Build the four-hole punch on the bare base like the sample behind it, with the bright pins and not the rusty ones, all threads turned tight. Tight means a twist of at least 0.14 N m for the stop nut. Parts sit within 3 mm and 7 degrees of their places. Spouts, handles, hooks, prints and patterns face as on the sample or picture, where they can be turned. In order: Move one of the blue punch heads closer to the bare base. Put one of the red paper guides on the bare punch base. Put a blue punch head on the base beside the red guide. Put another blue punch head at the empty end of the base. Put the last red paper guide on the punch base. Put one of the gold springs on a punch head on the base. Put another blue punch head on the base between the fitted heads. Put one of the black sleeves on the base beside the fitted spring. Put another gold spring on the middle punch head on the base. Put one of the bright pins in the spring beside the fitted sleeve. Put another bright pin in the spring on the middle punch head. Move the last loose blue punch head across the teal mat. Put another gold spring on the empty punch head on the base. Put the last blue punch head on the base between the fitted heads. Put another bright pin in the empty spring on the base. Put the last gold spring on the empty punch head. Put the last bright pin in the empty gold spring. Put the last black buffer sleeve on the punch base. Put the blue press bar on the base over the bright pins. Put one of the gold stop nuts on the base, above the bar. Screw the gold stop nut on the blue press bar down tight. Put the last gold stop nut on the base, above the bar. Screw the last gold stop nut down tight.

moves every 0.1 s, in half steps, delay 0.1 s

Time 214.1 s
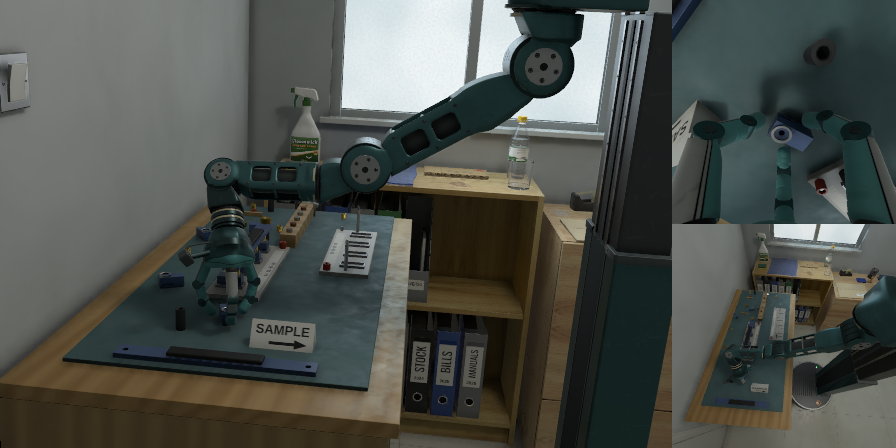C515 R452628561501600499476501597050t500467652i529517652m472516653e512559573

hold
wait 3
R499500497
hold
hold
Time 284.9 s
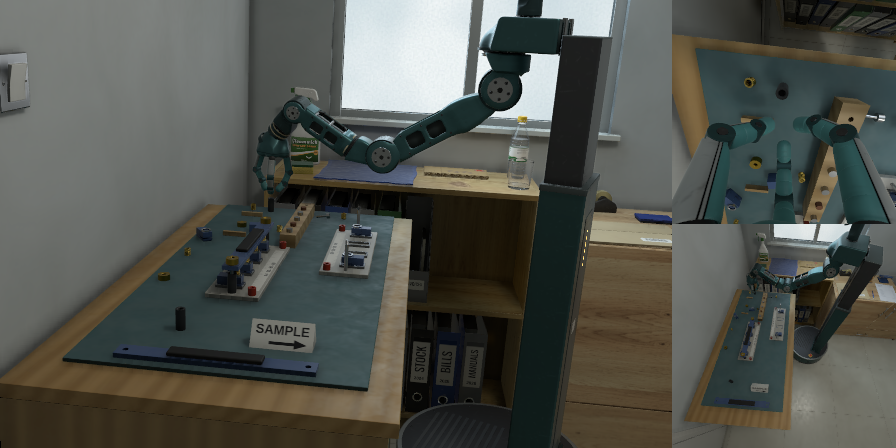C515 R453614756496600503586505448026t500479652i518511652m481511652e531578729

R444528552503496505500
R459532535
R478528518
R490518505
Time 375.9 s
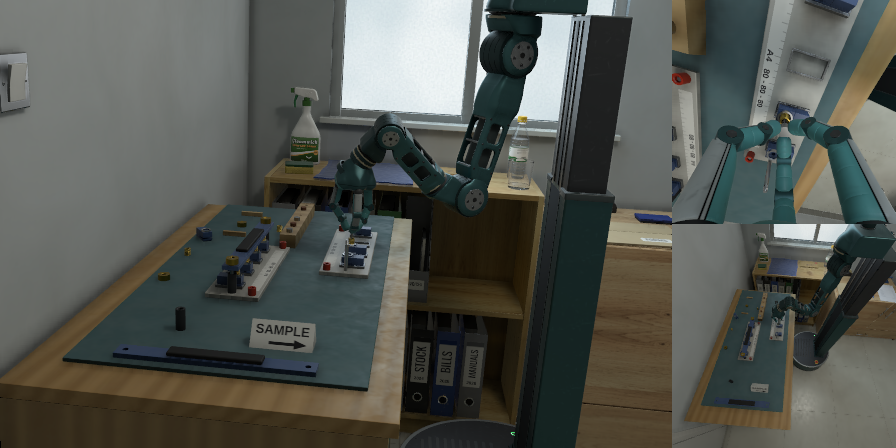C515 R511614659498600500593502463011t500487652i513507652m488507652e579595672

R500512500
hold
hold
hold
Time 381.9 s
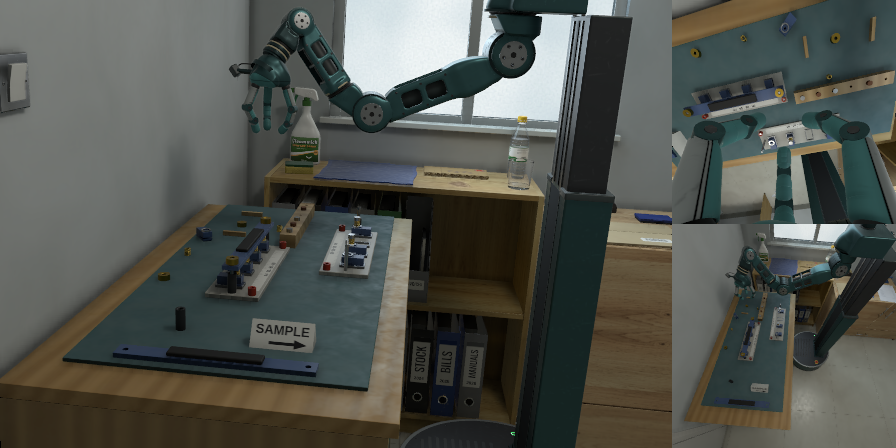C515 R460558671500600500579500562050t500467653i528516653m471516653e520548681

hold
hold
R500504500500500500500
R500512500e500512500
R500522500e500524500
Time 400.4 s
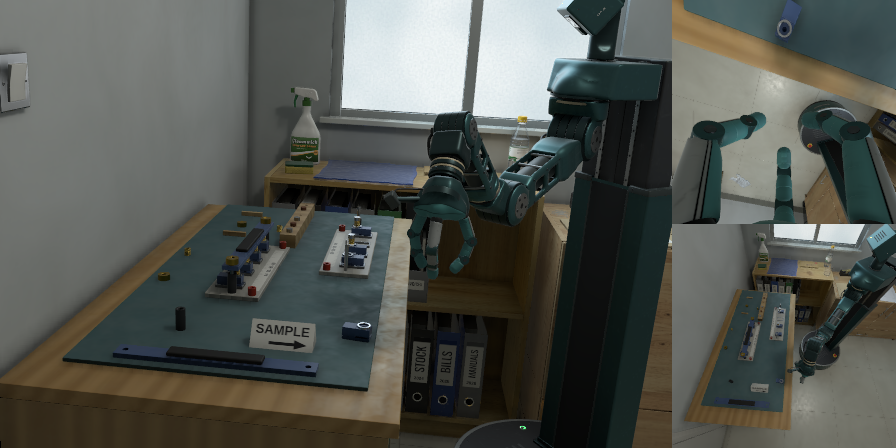C515 R546599545500600500528500596050t500467652i529517653m471517653e583583599

B556504575
B556504576
B554504571
B549503563
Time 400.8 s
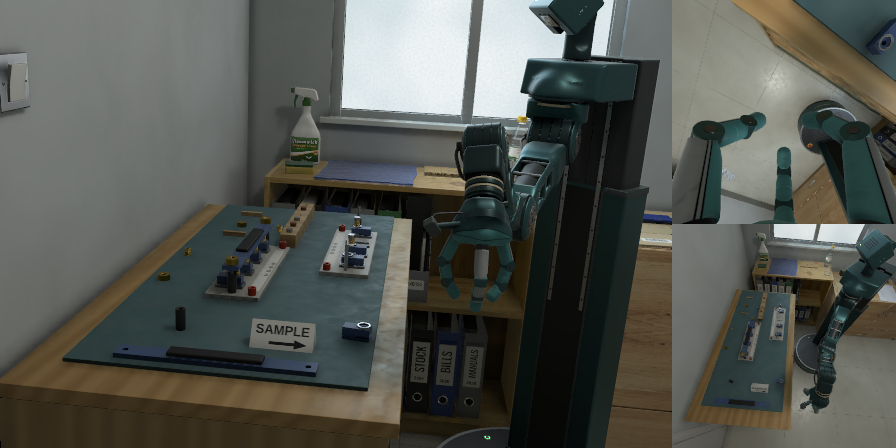C515 R556600515500600500509500600050t500467652i529517653m471517653e582583578

B541503554
B531502541
R501496504 B520501526
R498496506 B509501510
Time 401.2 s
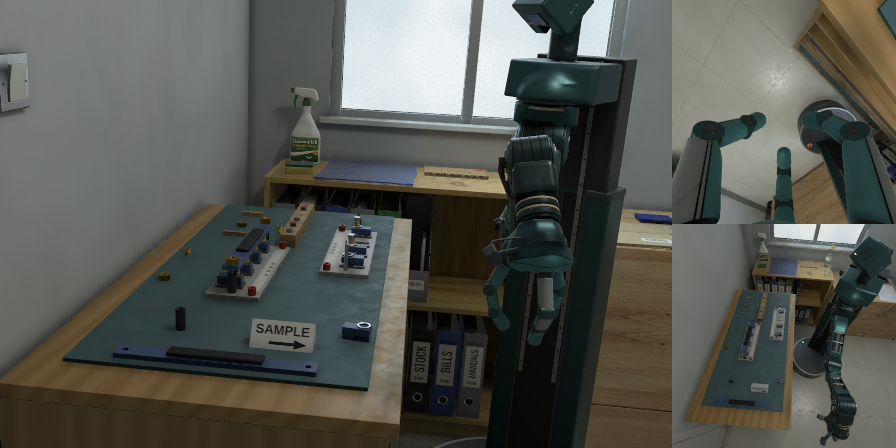C515 R570600489500600500492500600050t500467652i529517653m471517653e585583556

B502501497
R498496506 B500501486
B501501477
B502501468
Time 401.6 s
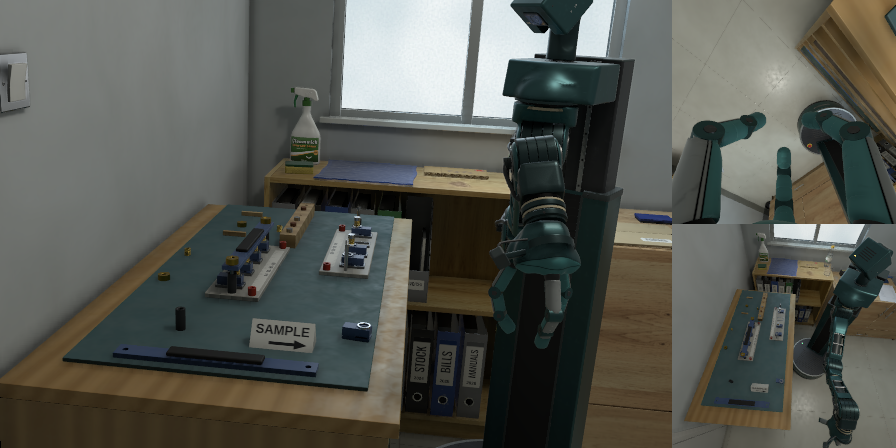C515 R567599490500600500493500600050t500467652i529517653m471517653e581583557

R496502499 B503501459
B504501451
B504501444
B504501437
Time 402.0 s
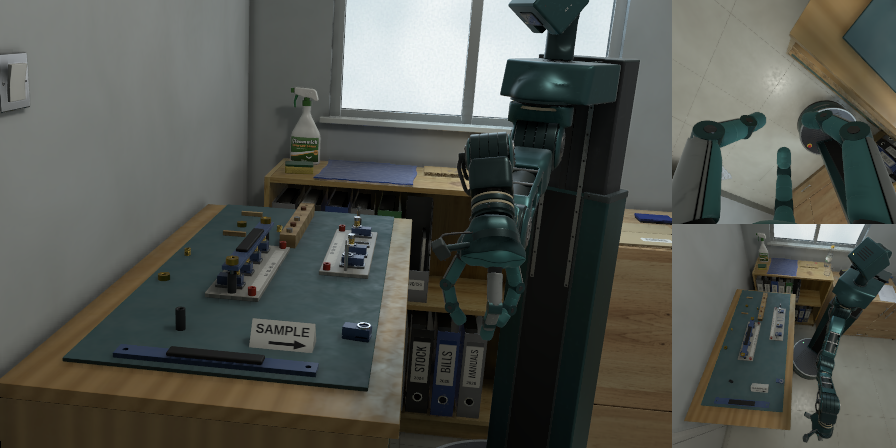C515 R546600497500600500506500600050t500467652i529517653m471517653e568583562

R497500501 B504501431
B505500425
B506500421
B506500419
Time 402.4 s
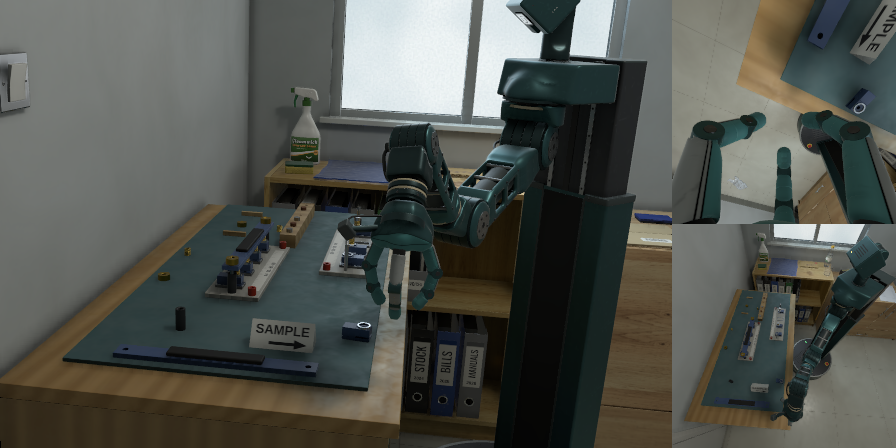C515 R514600514500600500527500596050t500467652i529517653m471517653e549583574

B506500417
B506500416
B506500417
B505500418
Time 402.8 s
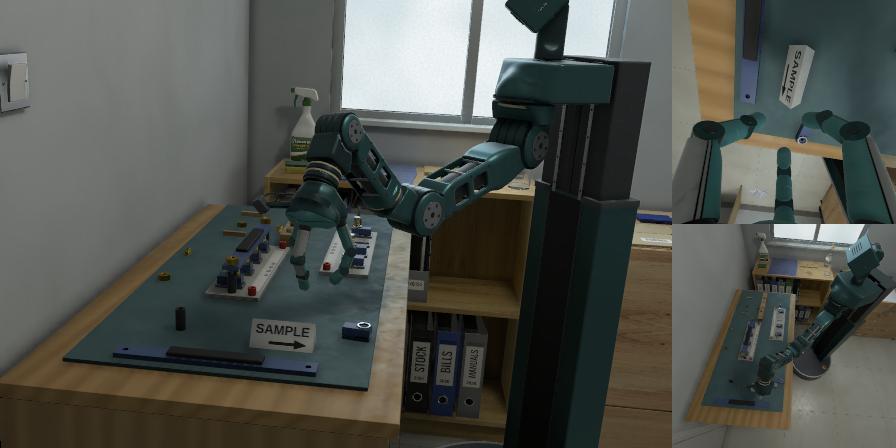C515 R483600543500600500549500587050t500467652i529517653m471517653e531583592

B505500421
B505501426
B506501431
B505501437
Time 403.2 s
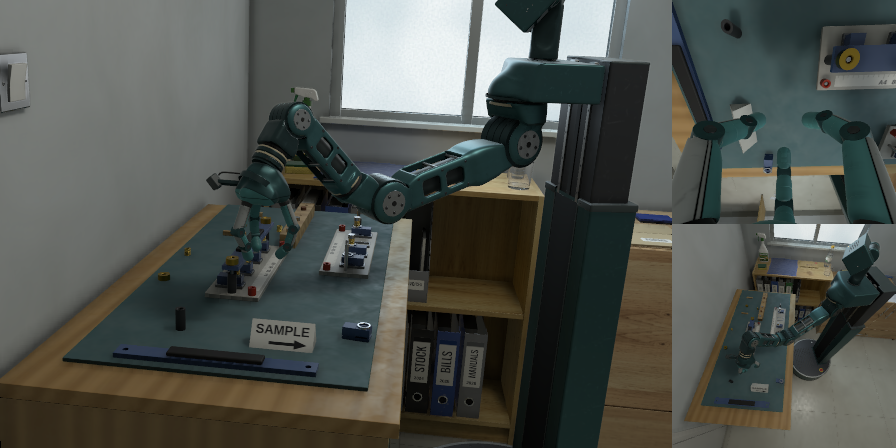C515 R462600575500600500568500574050t500467652i529517653m471517653e520583612

B504501443
B503501452
R503498499 B503501461
B503501470
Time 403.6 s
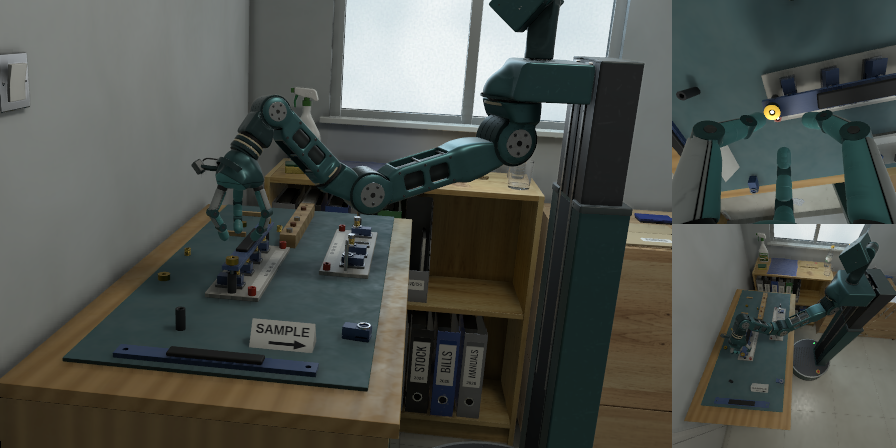C515 R451600600500600500578500562050t500467652i529517653m471517653e514583626

R501500496 B502501479
B501501489
R501500498
hold
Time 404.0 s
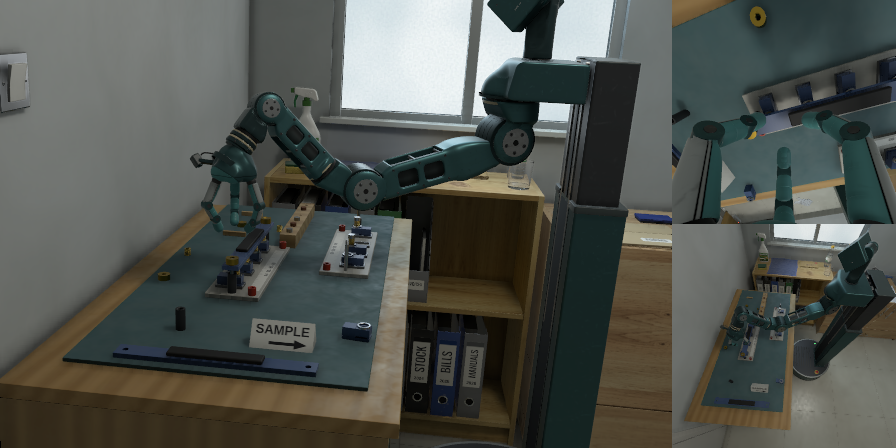C515 R448600609500600500582500558050t500467652i529517653m471517653e513583630

hold
hold
R500500500
hold
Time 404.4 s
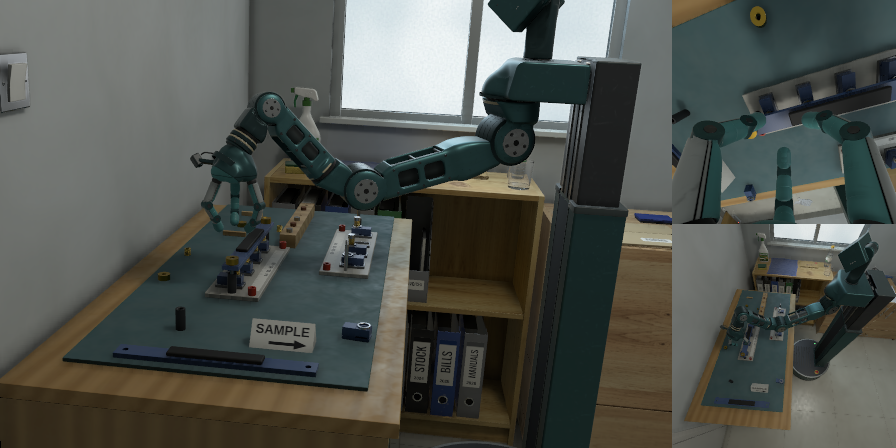C515 R448600608500600500582500558050t500467652i529517653m471517653e513583630

hold
R500496500t500505500i495497500m505497500 B500500500
R497490503t500511500i490494500m510494500
R492484512499504502500t500502500i496498499m504498499
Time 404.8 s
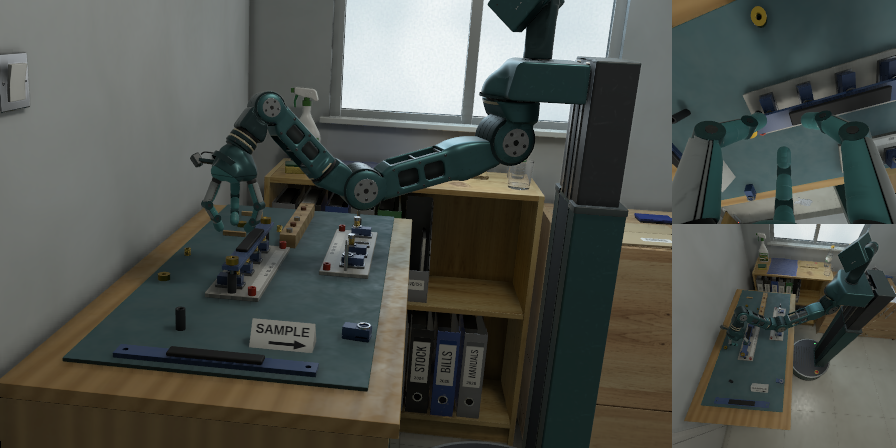C515 R448598608500600500582500558040t500472652i525514653m475514653e513582630

R484482524499508502500t500505498i492495497m508495497
R472490543499514504500t500503500i497498500m503498500
R457504562498518508500t500503500i497499500m502499500
R451520575498522508500t500504499i496497498m504497498
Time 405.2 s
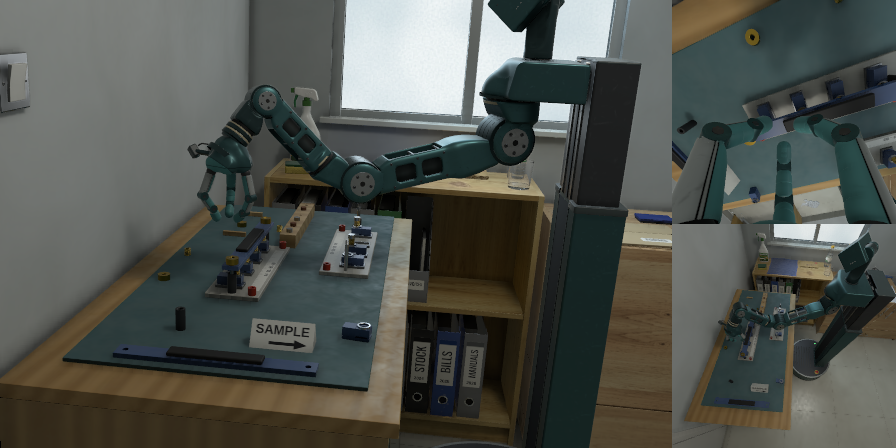C515 R442597617496600499587503550029t500476652i519511652m481511652e511579635

R448528578498522508500t500502501i500500501m501500501
R449534576498522508500t500502500i498499500m502499500
R451538575497522510500t500499501i502501502m498501502
R452544573497522510500t500500501
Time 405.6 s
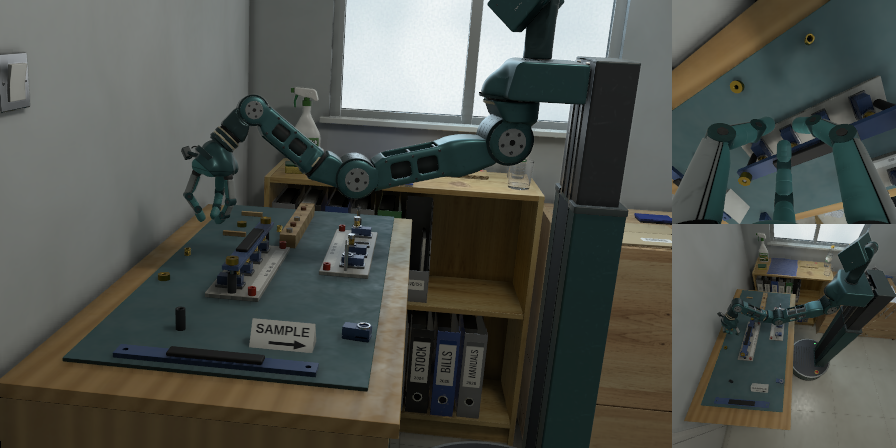C515 R431604633491600498593509535025t500478652i517510652m482510652e510580644

R452550573498520508500
R454552572498518508500
R458552566498518508500
R464548556498514508500
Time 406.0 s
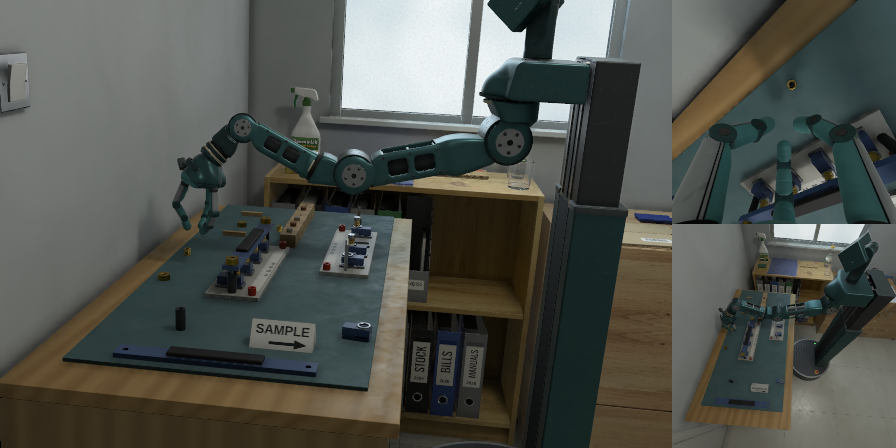C515 R421615649486599498597514521027t500478653i519511653m481511653e510578651

R472542543498510508500
R483530526499506504500
R492516512499504502500
hold
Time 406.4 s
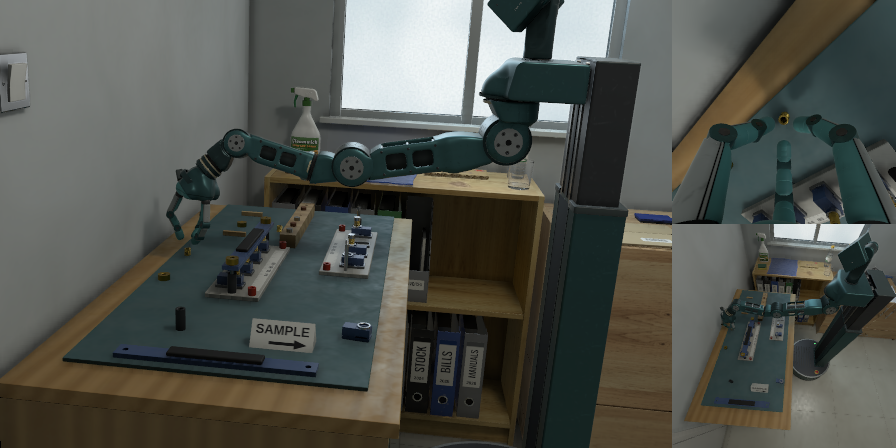C515 R417622655483599497597517515027t500478653i519511653m481511653e509575655

R500502500
hold
hold
hold
R497510497500504500500
